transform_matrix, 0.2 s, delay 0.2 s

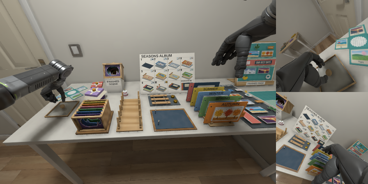R 531 -241 307, 0 0 -100, 100 0 0, 96, tips 15 -12 123, 21 106 124, 4 106 125, -13 107 122, -28 104 102. L 590 547 72, 0 0 -100, 15 -99 0, 32, tips 15 -23 124, 23 -70 125, 7 -70 125, -10 -40 66, -22 -39 60. Base. Camera 185 12 416, 84 11 -54, 11 -99 -2
right matrix: 0.000 1.000 -0.002 0.531 1.000 0.000 -0.001 -0.241 -0.001 -0.002 -1.000 0.307; gripper: 0.096; thumb: 0.015 -0.012 0.123; index: 0.021 0.106 0.124; middle: 0.004 0.106 0.125; ring: -0.013 0.107 0.122; little: -0.028 0.104 0.102
left matrix: 0.989 0.149 -0.001 0.590 0.149 -0.989 0.003 0.547 0.000 -0.003 -1.000 0.072; gripper: 0.032; thumb: 0.015 -0.023 0.124; index: 0.023 -0.070 0.125; middle: 0.007 -0.070 0.125; ring: -0.010 -0.040 0.066; little: -0.022 -0.039 0.060
base: 0.000 0.000 0.000

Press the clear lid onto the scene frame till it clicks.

right matrix: 0.000 1.000 -0.003 0.530 1.000 0.000 0.002 -0.241 0.002 -0.003 -1.000 0.307
left matrix: 0.989 0.148 -0.001 0.590 0.148 -0.989 0.003 0.547 0.000 -0.003 -1.000 0.064; little: -0.021 -0.039 0.060
